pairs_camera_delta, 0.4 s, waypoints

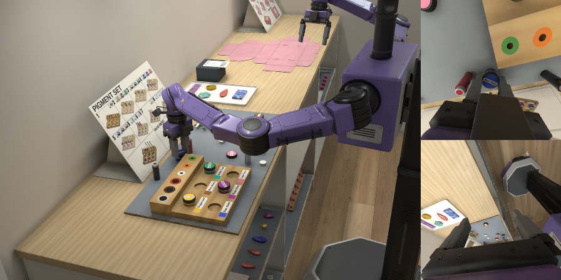R 429 -417 2001, -15 97 18, 84 22 -49, 94. L -104 41 1653, 5 87 49, -70 38 -60, 37. Base. Camera 885, -6 -87 -49

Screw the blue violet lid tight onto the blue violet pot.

R: position x=+0 y=+0 z=+0 | L: position x=+0 y=+1 z=+1 rotation rx=+0.8 ry=+11.9 rz=+6.7 grip=+15 | base forward=+0 left=+0 turn_left=+0.0
